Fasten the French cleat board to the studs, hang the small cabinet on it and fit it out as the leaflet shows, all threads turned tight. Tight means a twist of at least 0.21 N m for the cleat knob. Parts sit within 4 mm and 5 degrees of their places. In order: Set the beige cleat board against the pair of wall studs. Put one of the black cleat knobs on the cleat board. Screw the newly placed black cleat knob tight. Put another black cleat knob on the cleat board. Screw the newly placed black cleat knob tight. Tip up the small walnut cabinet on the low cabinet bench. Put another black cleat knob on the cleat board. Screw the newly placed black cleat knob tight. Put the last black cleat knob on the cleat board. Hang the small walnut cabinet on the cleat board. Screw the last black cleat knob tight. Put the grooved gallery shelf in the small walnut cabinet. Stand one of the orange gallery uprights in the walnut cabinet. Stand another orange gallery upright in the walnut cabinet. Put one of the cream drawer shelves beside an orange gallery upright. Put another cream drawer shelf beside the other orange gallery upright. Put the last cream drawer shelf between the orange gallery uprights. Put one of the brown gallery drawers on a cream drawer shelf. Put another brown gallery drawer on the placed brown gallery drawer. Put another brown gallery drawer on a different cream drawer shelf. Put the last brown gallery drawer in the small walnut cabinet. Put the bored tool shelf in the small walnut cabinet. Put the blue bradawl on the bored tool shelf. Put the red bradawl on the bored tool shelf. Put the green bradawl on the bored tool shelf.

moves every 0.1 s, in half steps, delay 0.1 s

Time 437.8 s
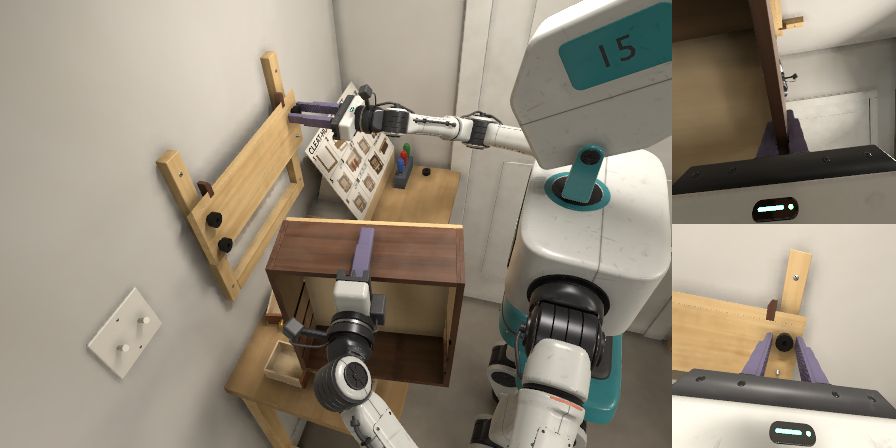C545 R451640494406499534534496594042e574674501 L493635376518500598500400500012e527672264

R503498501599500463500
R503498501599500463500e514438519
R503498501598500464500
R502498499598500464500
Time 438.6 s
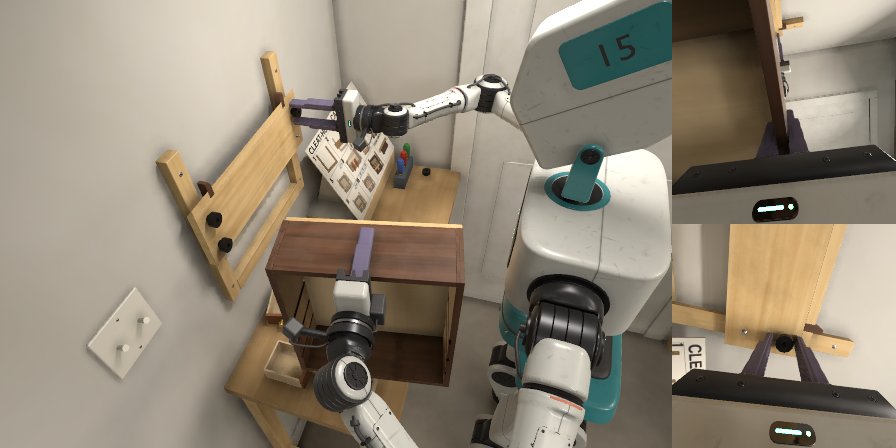C545 R451640494406500534498400493042e579649508 L493635376518500598500400500012e527672264

R502500499598500464500e504446495
R503498501598500464500
R503498501599500463500
R502498499599500463500
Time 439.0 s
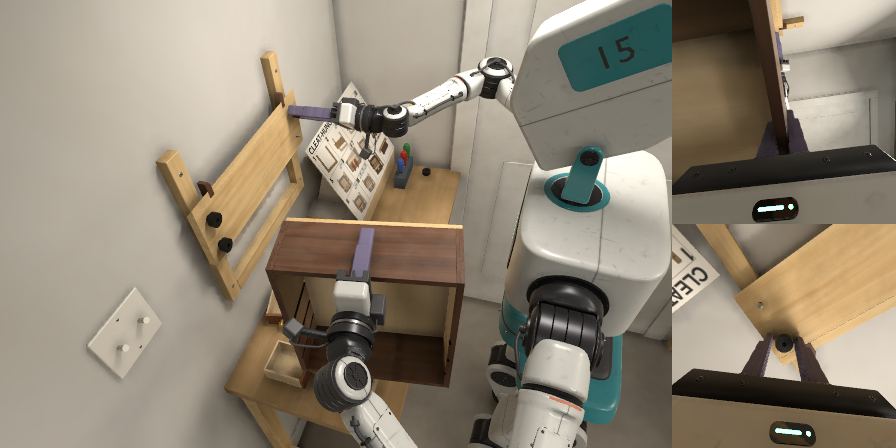C545 R451640494406500534474435428042e580638507 L493635376518501598500400501012e527672264

R502500499599500463500e500442484
R502498499599500463500
R503498501599500466500
R503500501598500464500
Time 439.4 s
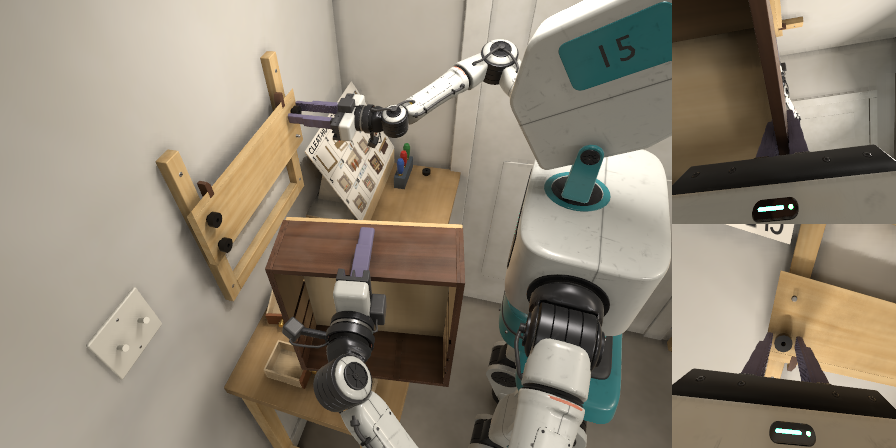C545 R451640494406500534466510406042e580626504 L493635376518500598500400500012e527672264

R503498501599502463500e497462480
R502496499577502472493e499488494
R502500499536500485500
hold
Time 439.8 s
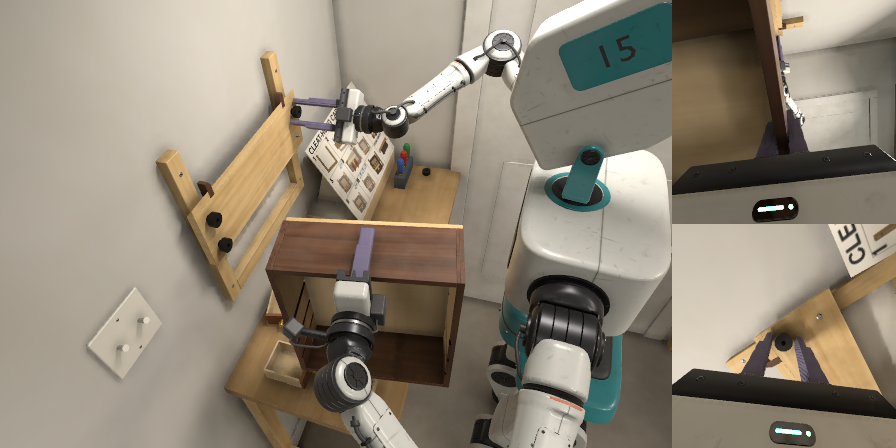C545 R451640494406499534477576439042e580619501 L493635376518500598500400500012e527672264

hold
hold
R503498501500500500493
hold
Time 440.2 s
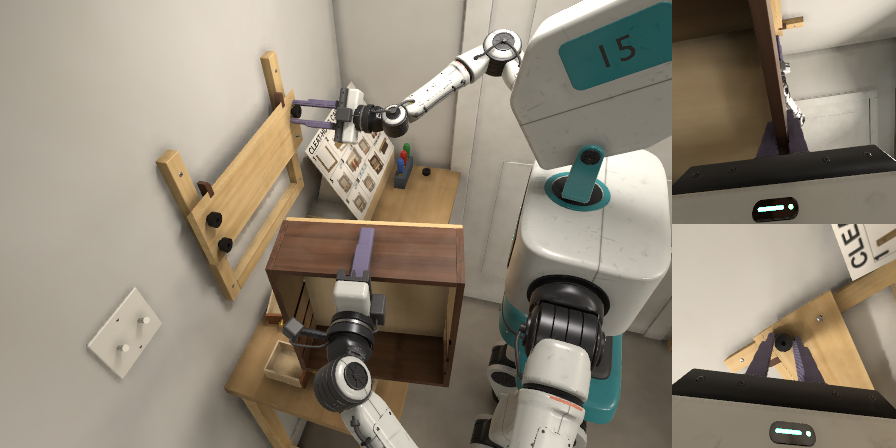C545 R451640494406500534478576439035e580619501 L493635376518500598500400500012e527672264

R502500499500500500493
hold
R502500499500500500493
R502500499477500509500
R502500499437500524500
R502500499409500534500
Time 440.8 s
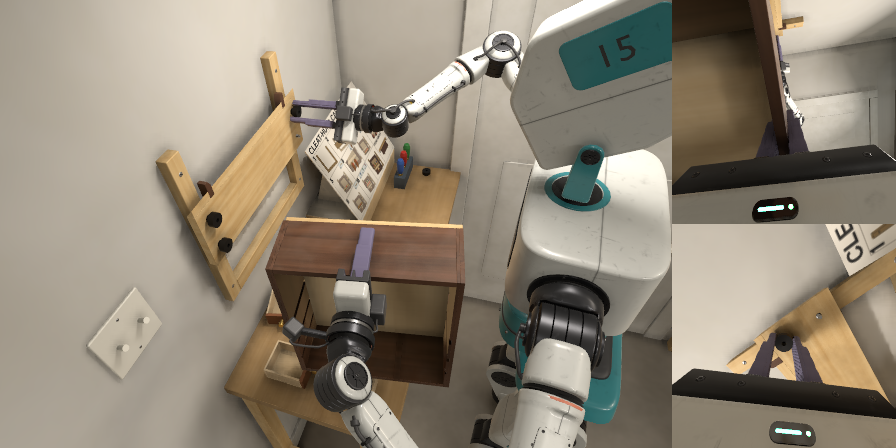C545 R451639494406500534476572435030e580620502 L493635376518500598500400500012e527672264

R502500499399500538500
R502500499397500539500
R502500499397500539500e499556514
R502502499396500537500
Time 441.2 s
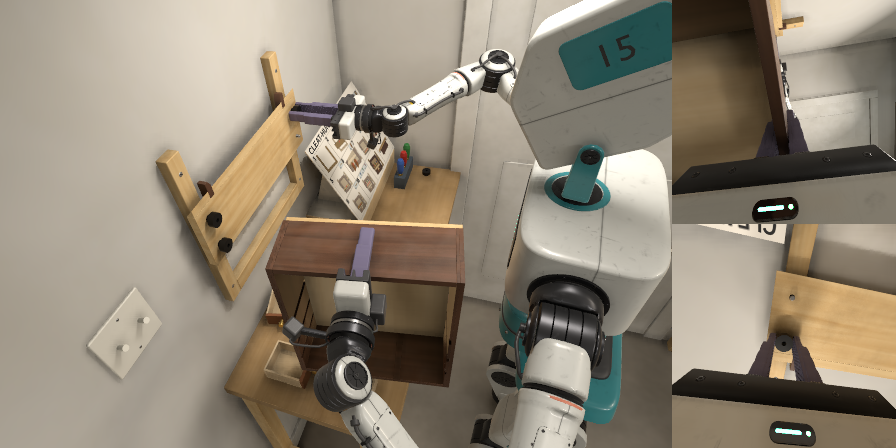C545 R451639495406500534466493406030e580633506 L493635376518501598500400501012e527672264

R502502499396500537500
R501502497396500537500e496550505
R501500497397500539500
R501500497397500539500
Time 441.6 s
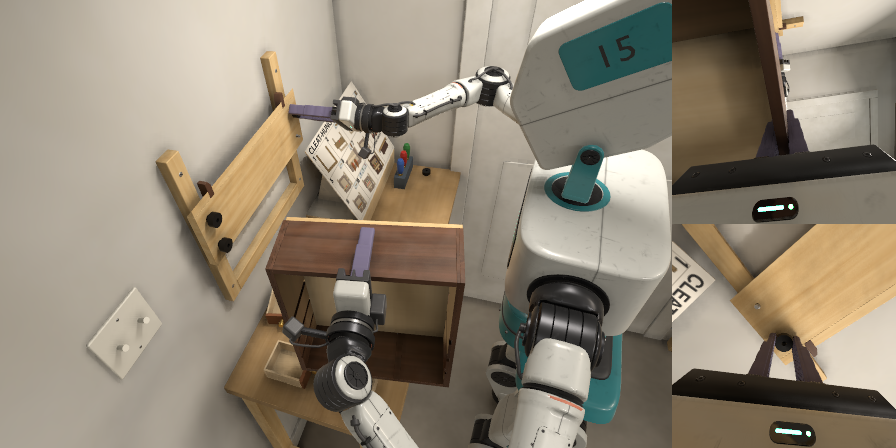C545 R451639495406500535478422441030e580644508 L493635376518500598500400501012e527672264

R501500497396498537500
R501500497397498539500e495552496
R501500497399498538500
R501500497399500538500
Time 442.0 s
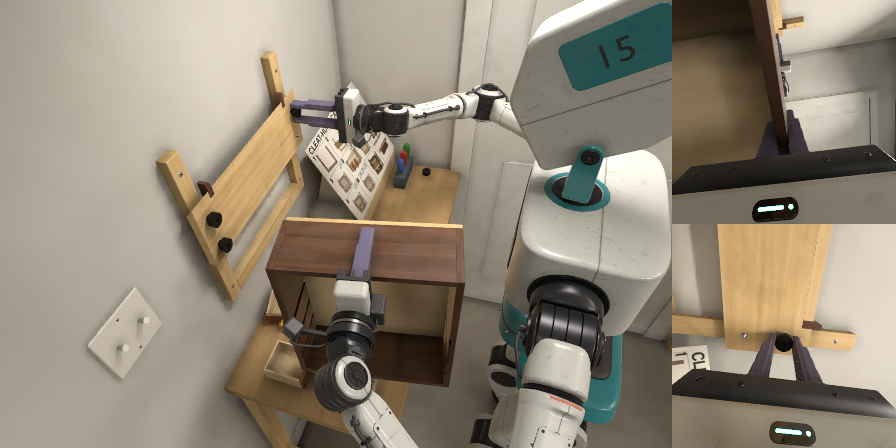C545 R451639495406500534505401513030e578655508 L493635376518501598500400501012e527672264

R501500497396500537500
R501500497397500539500
R501500497399500538500e485556476
R501500497399498538500
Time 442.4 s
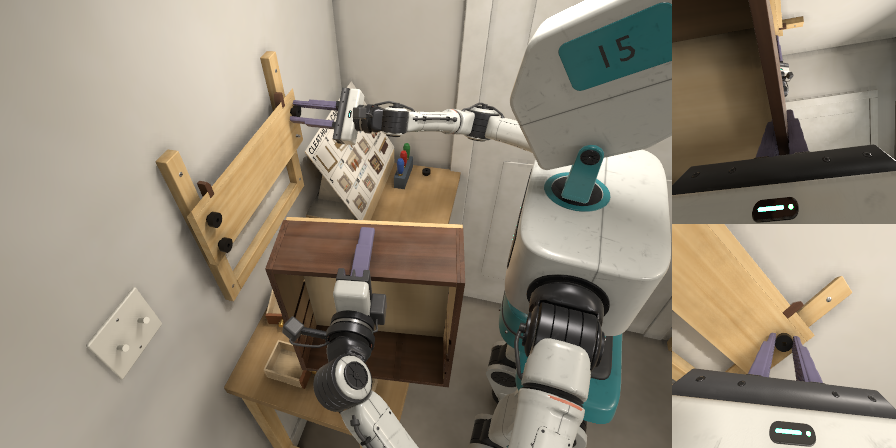C545 R451640495406500534528443577030e576669504 L493635376518501598500400501012e527672264

R501500497398498536500
R501500497398500536500
R501500497399500538500e477558451
R501498497399500538500
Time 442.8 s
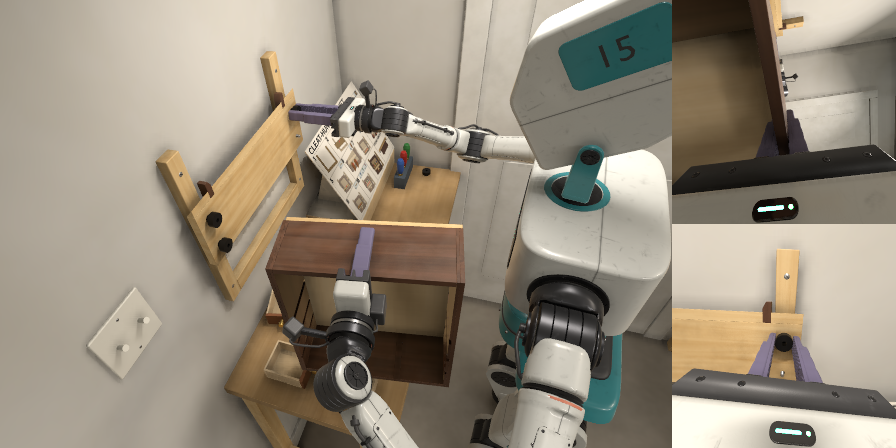C545 R451640495406500534534520592030e572681496 L493635376518500598500400501012e527672264

R501498497398498536500
R501500497398498536500
R501500497399500538500e469546423
R501500497399500538500
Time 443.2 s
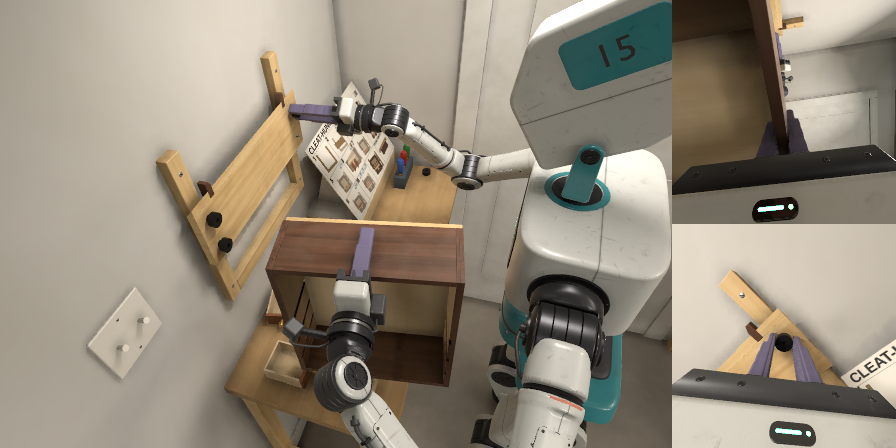C545 R450640495406500534518585549030e566693482 L493635376518500598500400500012e527672264

R501500497397500539500
R502500499401500537500e468520409
R502500499410500533500
R502500499414500531500
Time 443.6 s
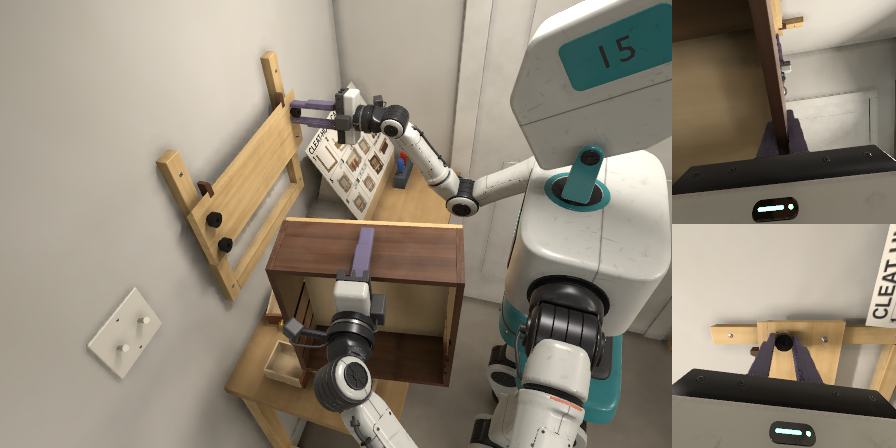C545 R450639494406500534492597478032e559700464 L493635376518500598500400500012e527672264

R502502499415500530500e477496432
R502502499415500530500e489498467
R502502499416500528500e492496475
R502504499434498522500e493494476
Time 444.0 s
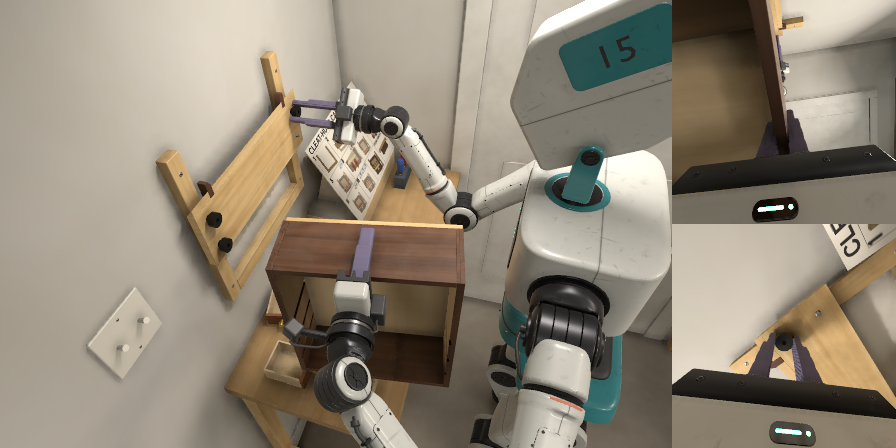C545 R450639495406499535472562427031e555700451 L493635376518500598500400500012e527672264

R501502497467498511500
hold
hold
hold
hold
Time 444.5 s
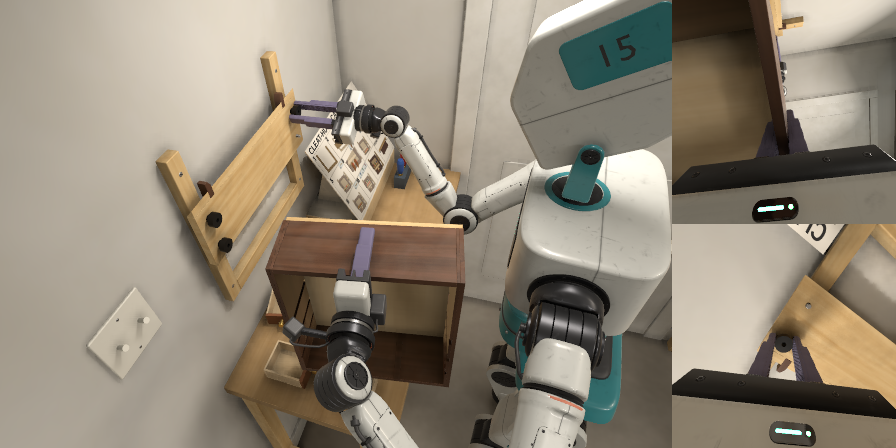C545 R451640495406500534469542415031e554699448 L493635376518500598500400500012e527672264

R501498497479500508500e497498490
R501498497463500513500e495498491
R501498497473500509500
hold
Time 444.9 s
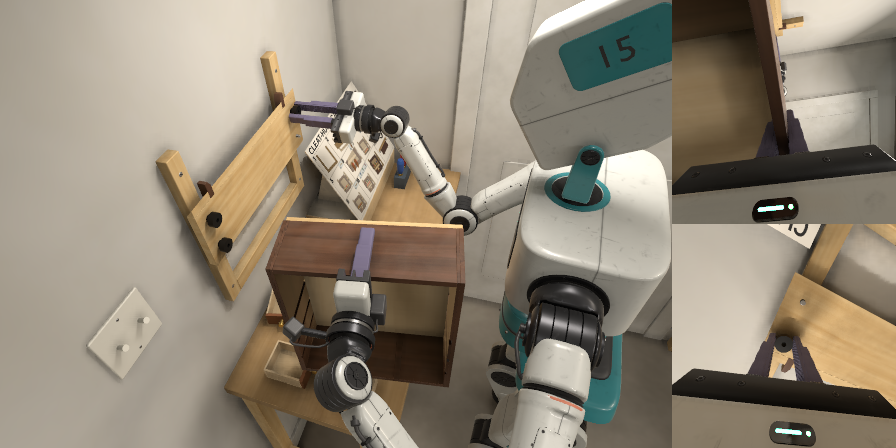C545 R451640495406500535467526409031e553699447 L493635376518500598500400501012e527672264

hold
hold
hold
R501498497485498507500e499498494
R501498497471498510500e499498494
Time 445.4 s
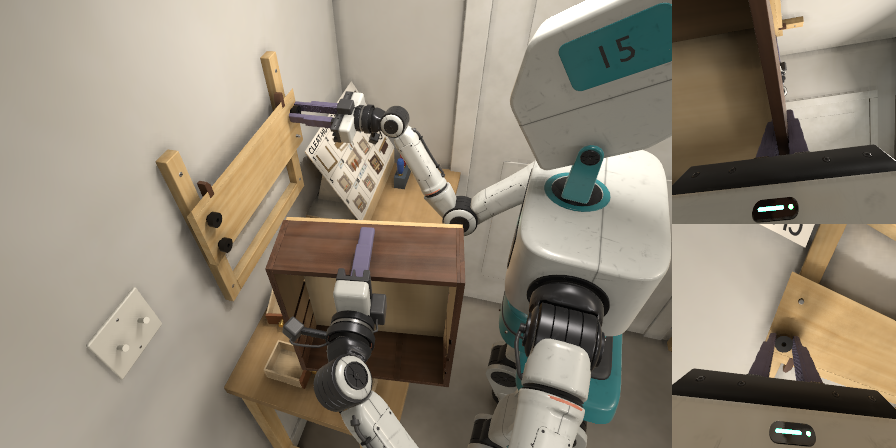C545 R451640495406500535466523409030e553699446 L493635376518500598500400500012e527672264

R501500497467500511500e500498500
R501502497468500510500e501500502
R501502497481500507500
hold
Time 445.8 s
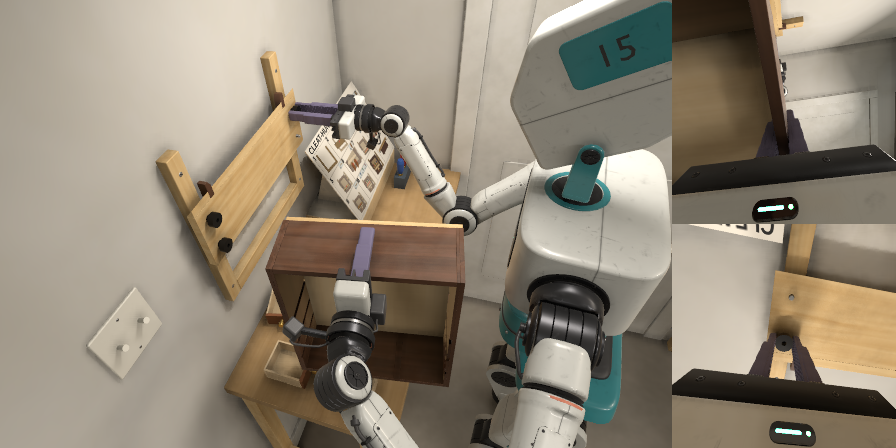C545 R451639495406500535465500406030e553698446 L493635376518500598500400500012e527672264

hold
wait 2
R501502497497498499515
hold
hold
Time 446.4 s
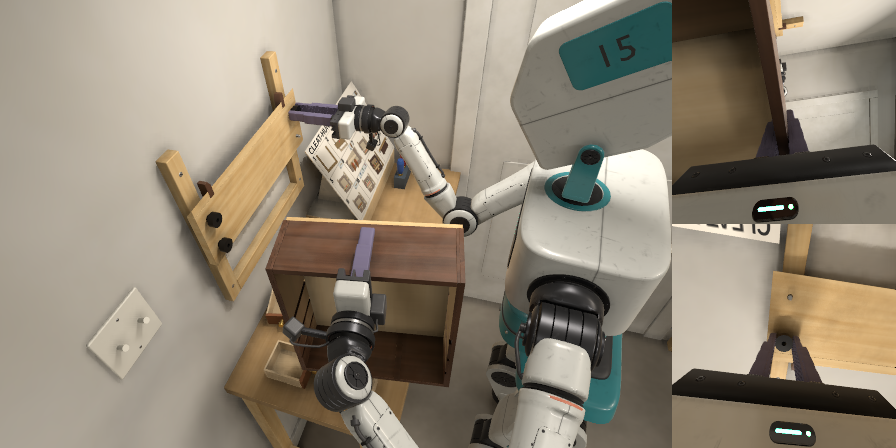C545 R451639495406499535465499406029e553699445 L493635376518500598500400500012e527672264

hold
hold
hold
R507496500
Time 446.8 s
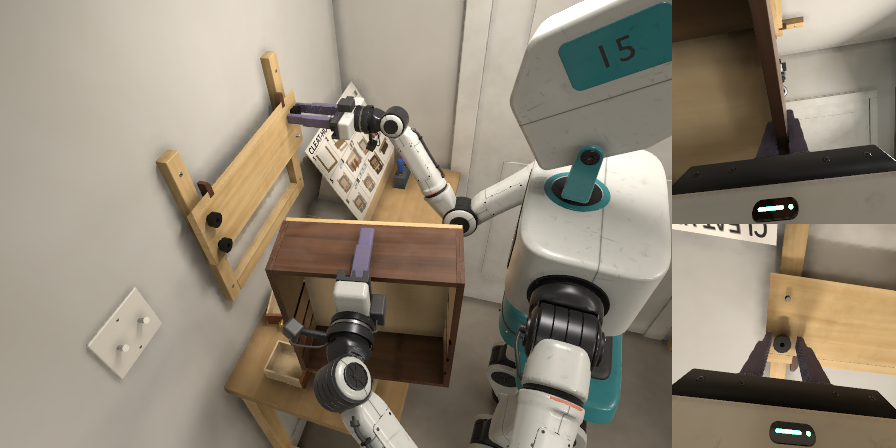C545 R450640494406500534466498406044e553699445 L493635376518500598500400500012e527672264

R512498497
R521502496503500501500
R532504499508500498500
R539512507516500492500
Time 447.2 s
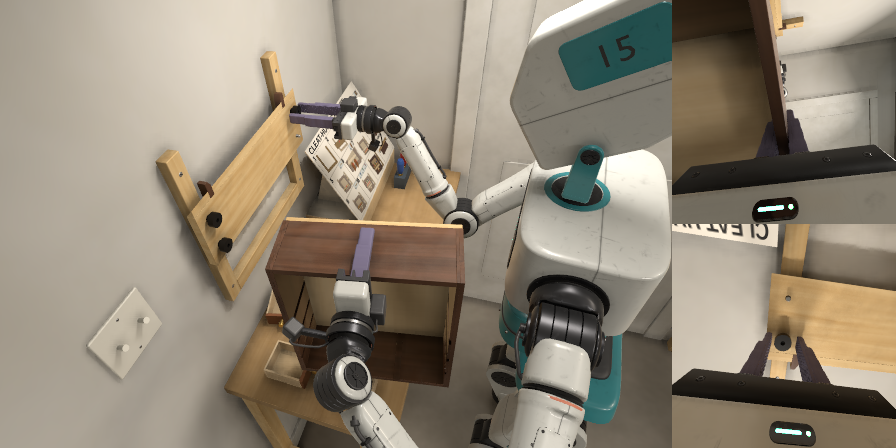C545 R452640494406500534466498406044e554700445 L493635376518500598500400500012e527672264

R544522518526500489500e534532540
R546534530535500484506e541534545
R544544541541500480500e544532541
R545548547547498476500e552530550
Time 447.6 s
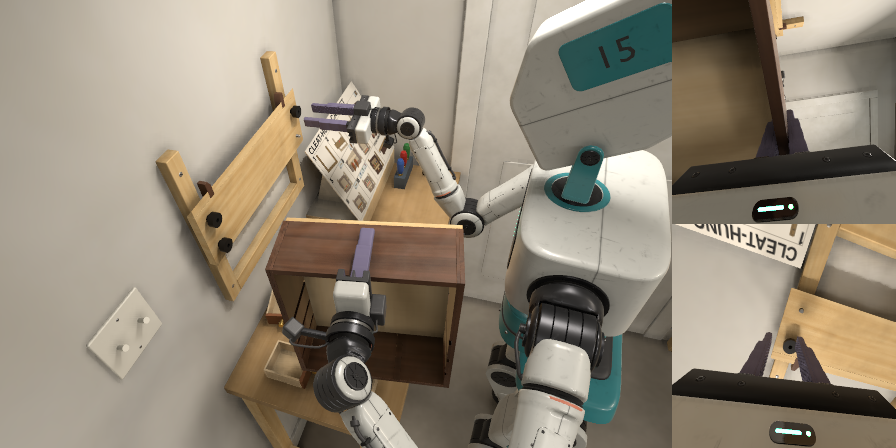C545 R461645497406501534466519408044e561706451 L493635376518501598500400501012e527672264

R547552551547498474500e564530567
R553556552544498473500e573526575
R554562551543496471500e582520574
R559564551542494470500e589514570
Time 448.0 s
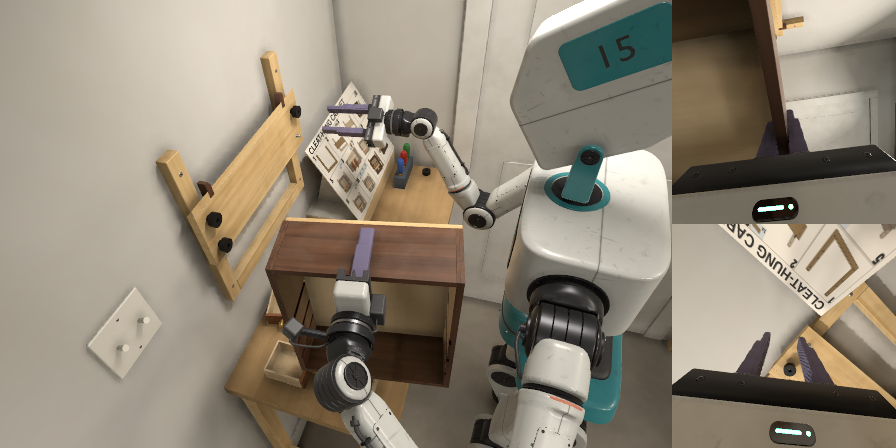C545 R471657508407507535475555420050e574712464 L493635376518501598500400501012e527672264

R563568550539494467500e593506565
R569572547535494465500e593500561
R572574545530494465500e593494553
R574574544525494464500
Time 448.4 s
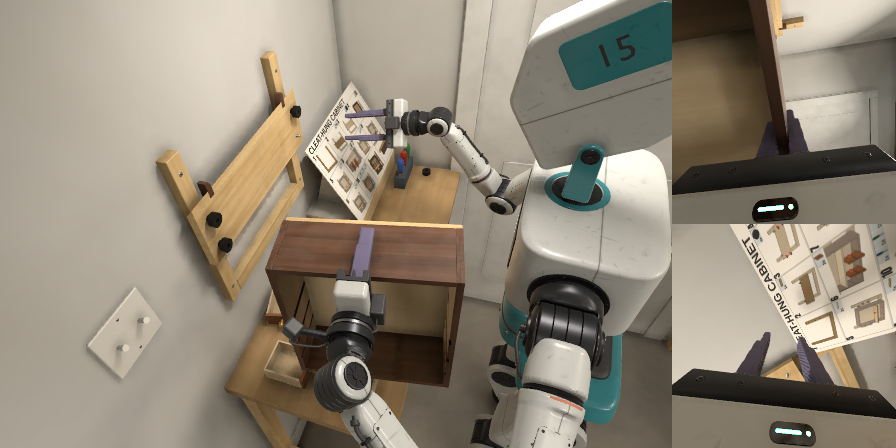C545 R483669517408518535492578438050e594714478 L493635376518501598500400501012e527672264

R574576541519492463500
R577578538514492461500
R578578537508494460500
R579578534506494459500
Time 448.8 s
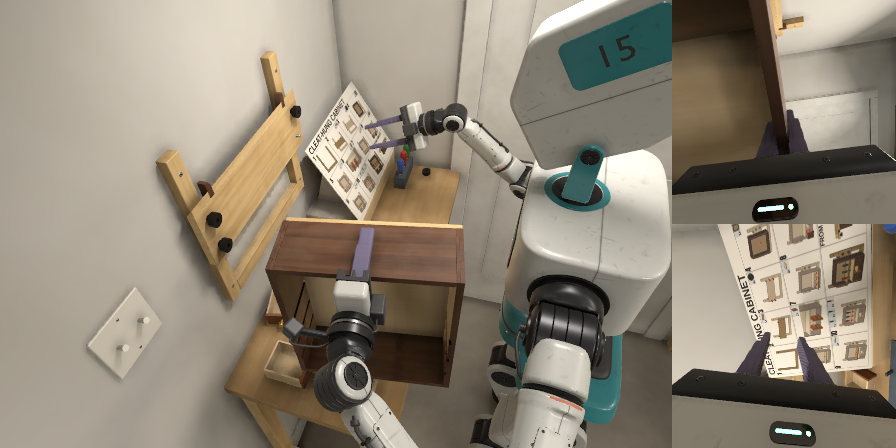C545 R499686527413536535518587453050e613711487 L493635376518501598500400501012e527672264

R578580532503494458500
R579582534499494456500e549462531
R581582533497492453500
R579582534497490453500
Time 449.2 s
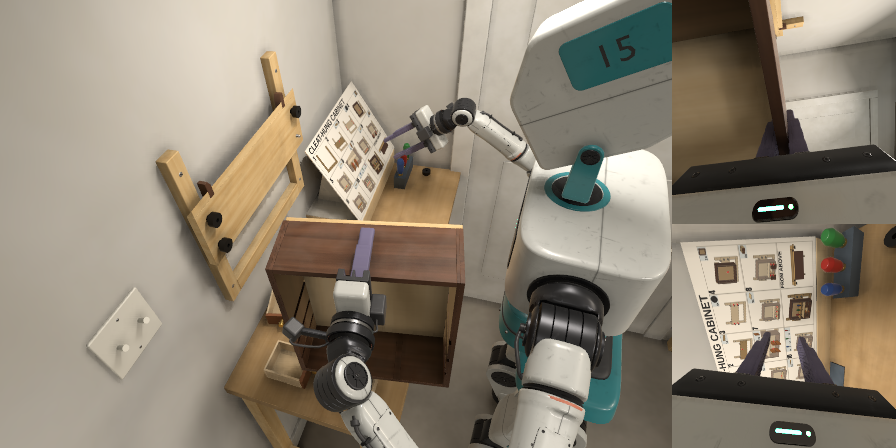C545 R518706535429563532549577458050e626705493 L493635376518501598500400501012e527672264

R576582536496488451500
R572580541496486451500
R566576544499480452500
R560572545498474454500
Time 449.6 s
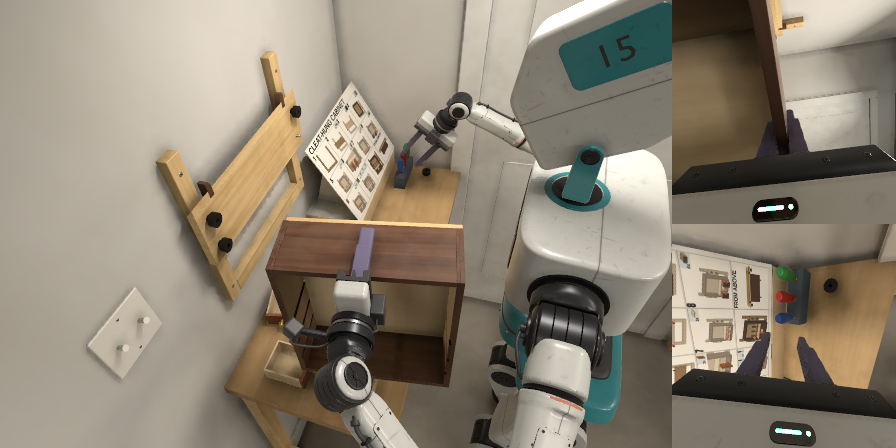C545 R534724543454585524577552463050e630696500 L493635376518500598500400500012e527672264

R552566548499470456500
R542562550498466459500
R536556551499462463500
R527548549497462469500
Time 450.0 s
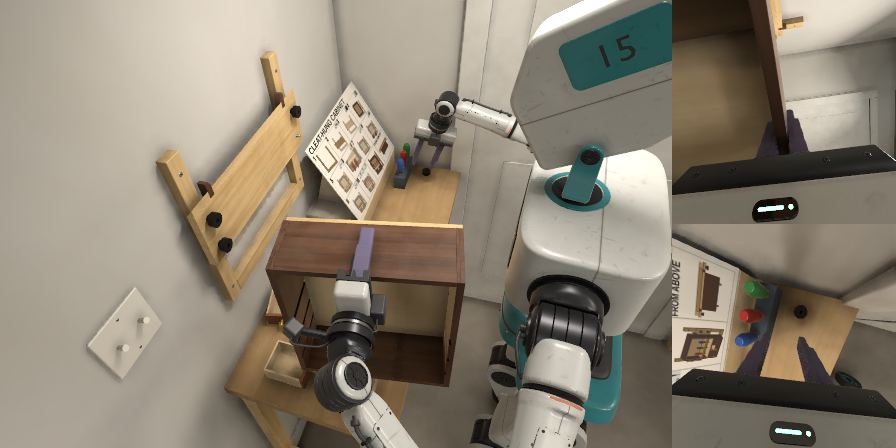C545 R544737552477596517594526479050e623689506 L493635376518500598500400500012e527672264

R521540543499466475500
R514530534500472481500
R510520524500480488500
R504512514500488493500
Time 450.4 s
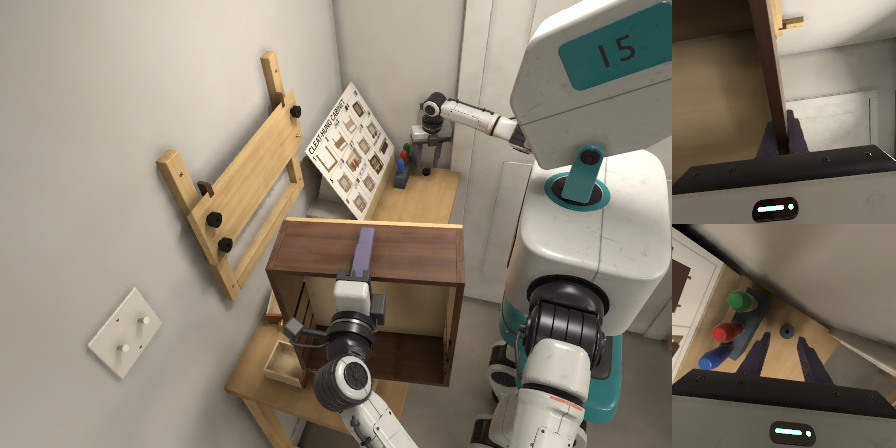C545 R550747562495599511600504505050e611686508 L493635376518500598500400500012e527672264

hold
R500500500
hold
hold
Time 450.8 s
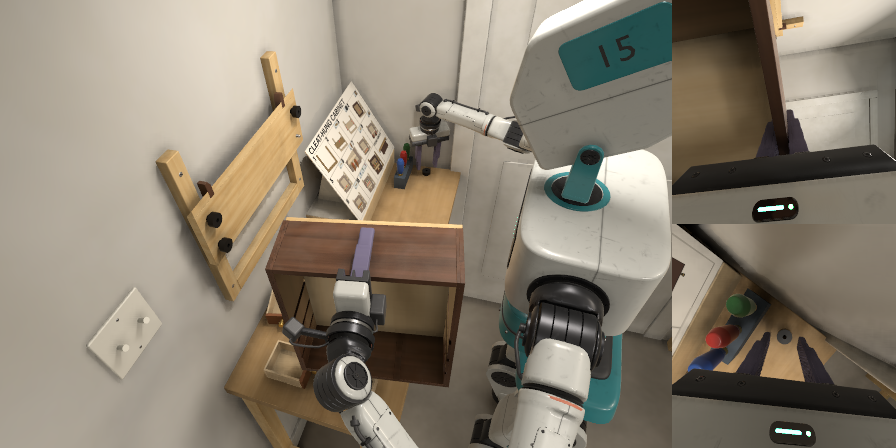C545 R551750564499599510599499513050e608685508 L493635376518500598500400500012e527672264

hold
R501510502
R501520502
R501528502
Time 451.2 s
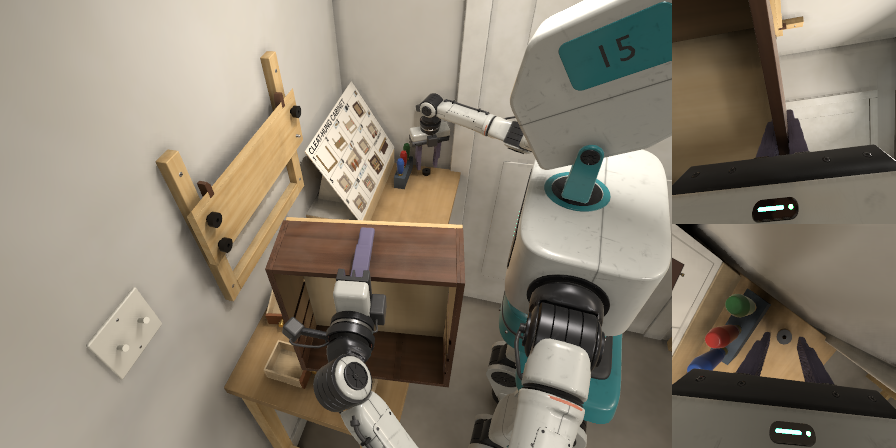C545 R551750564499599511599500512050e608686508 L493635376518500598500400500012e527672264

R502530503
R502530503
R502524503500500500460
R501512502500500500460
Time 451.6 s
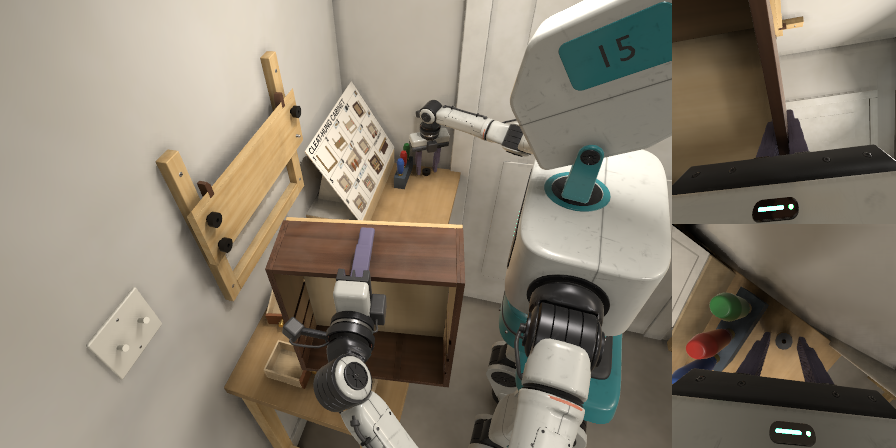C545 R551757565499599510599500513050e607687507 L493635376518500598500400500012e527672264

R500502500501500502460
hold
R503500501500500500460
hold
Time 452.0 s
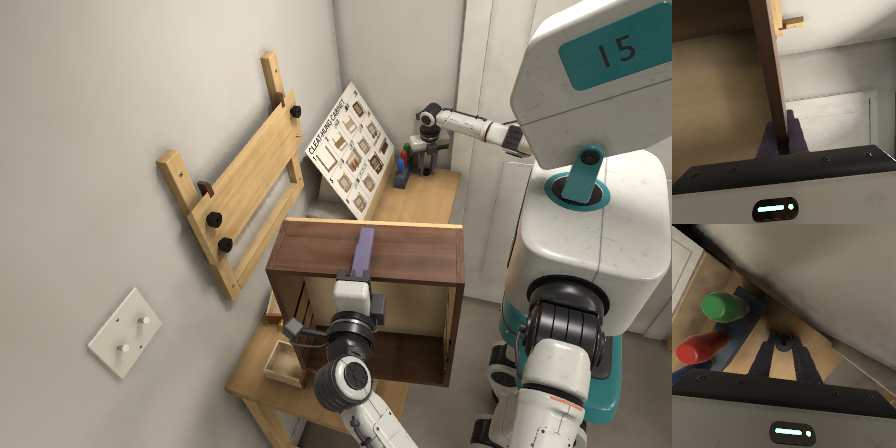C545 R551758565499599511599500513030e607688506 L493635376518500598500400500012e527672264

R500498500
R500494500
R502488499
R498476492501494502500
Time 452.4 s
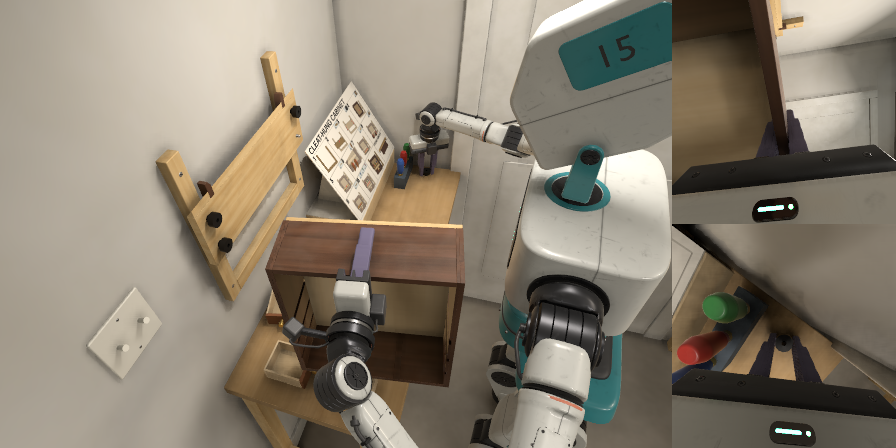C545 R551758565499599511599500513029e606688506 L493635376518500598500400500012e527672264

R490466480502486503500
R481456465504476507500
R472448449505466509500
R461444435507458512500
